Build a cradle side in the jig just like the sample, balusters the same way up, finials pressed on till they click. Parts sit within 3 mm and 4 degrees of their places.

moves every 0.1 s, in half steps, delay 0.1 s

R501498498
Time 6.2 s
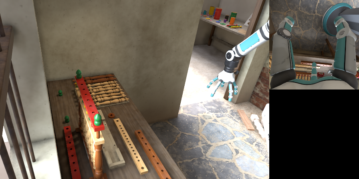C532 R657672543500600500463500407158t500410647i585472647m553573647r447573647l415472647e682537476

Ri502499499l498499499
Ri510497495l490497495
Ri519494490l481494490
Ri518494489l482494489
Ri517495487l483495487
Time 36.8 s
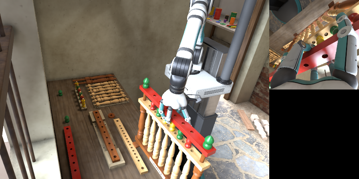C532 R555645430499600500412499453001t500495641i590468644m506508643r494508644l408468643e586537517

R583504462500508500500
R574506467501508498500
R560508473501506498500
R541512484498504499500
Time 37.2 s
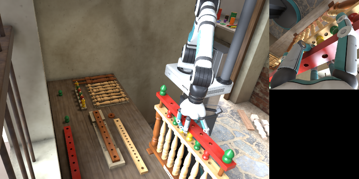C532 R572649420499600500409499459001t500495640i590468644m506508643r494508644l408468643e591540511

R521514494
R506510501t500512492r510486489
R500502504
R500496504
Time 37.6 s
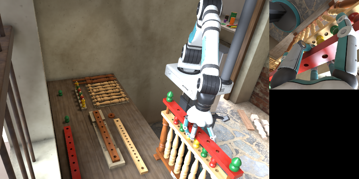C532 R578655417500600499408499461000t500495640i590468644m506508643r494508644l409468643e592542507

hold
hold
hold
Rt500511492m491488491r509486490
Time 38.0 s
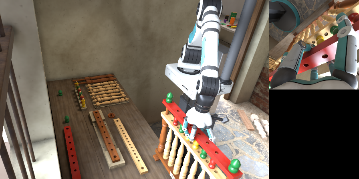C532 R578656417499600499408499460000t500495641i590468644m506508643r494508644l409468643e592543507

hold
hold
hold
R501488503
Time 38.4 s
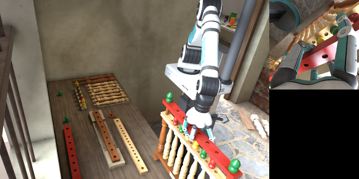C532 R578656417499600499408499460000t500495641i590468644m506508643r494508644l409468643e592543507

R501490503
R503496504499502502500
R503500504
R503502504499502502500
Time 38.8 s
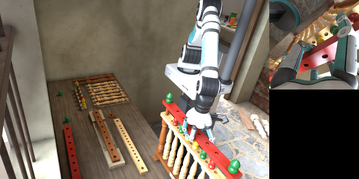C532 R578657417499600499408499461000t500495641i590468644m506508643r494508644l409468643e592543506

R502502505496500503500
R502502505
R503498504
R501496503500502500500
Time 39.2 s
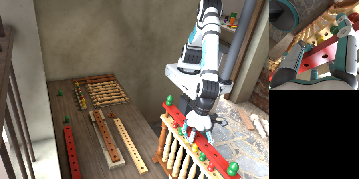C532 R578660417497600497408497461001t500495640i590468644m506508643r494508644l409468643e592543506

R501494503
R503492504
R503492504
hold
